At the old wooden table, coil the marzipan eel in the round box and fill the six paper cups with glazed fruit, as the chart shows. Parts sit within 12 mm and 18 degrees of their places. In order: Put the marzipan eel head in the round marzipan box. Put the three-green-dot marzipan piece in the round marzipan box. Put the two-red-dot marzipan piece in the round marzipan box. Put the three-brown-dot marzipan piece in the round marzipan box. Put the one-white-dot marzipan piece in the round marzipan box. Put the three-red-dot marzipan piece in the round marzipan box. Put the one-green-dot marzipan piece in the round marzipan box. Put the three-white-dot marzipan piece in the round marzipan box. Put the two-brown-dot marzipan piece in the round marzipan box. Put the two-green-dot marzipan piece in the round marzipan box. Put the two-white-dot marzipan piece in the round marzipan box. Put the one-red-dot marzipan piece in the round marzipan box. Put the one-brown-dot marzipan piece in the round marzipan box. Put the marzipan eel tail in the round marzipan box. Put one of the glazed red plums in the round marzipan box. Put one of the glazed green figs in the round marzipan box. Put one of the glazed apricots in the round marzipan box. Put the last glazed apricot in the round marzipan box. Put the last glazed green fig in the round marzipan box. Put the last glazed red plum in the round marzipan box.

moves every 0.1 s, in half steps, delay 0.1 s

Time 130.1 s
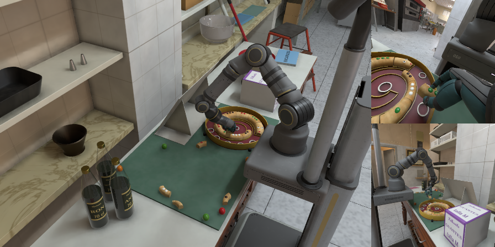C538 R553737545524592531579500438009t513525604i513555605m506538553e573639539

R539500543500608500500
R540500545500608500500
R542500544500608500500
R543500543500608500500
R545500544500608500500
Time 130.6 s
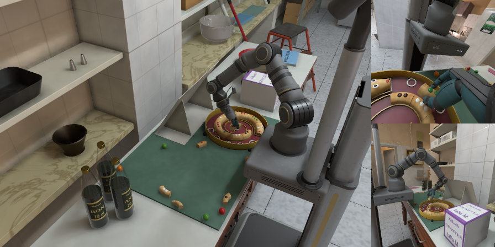C538 R562737554540592502505500400009t513525604i513555605m506538553e587641547

R545500544500608500500
R546502543501608502500
R548508542501608502500e590494501
R548514542501608502500
R548518542500608503500
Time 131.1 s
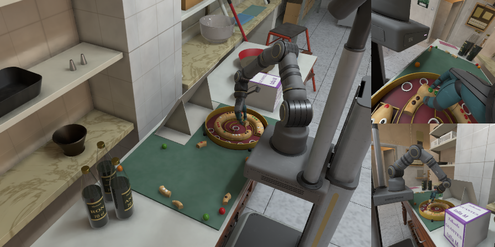C538 R572738563528592472427501431009t513525604i513555605m506538553e606641548

R546522539501602502500
R542522534500592500500
R532520524500570500500
R522514516500548500500
R510508507500526500500
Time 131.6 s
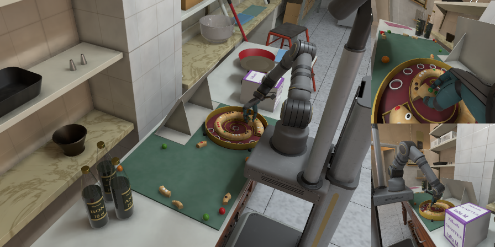C538 R581743570502592460400500495009t513525604i513555605m506538553e619640546

hold
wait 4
R497500500
hold
hold
R498512497
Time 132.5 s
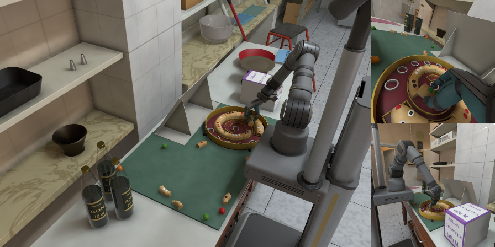C538 R581744570499592460400500503009t513525604i513555605m506538553e619639545

R498524497502502499500
R498536497
R499538498500504500500
R500536497500506500500
R499530496500508500500
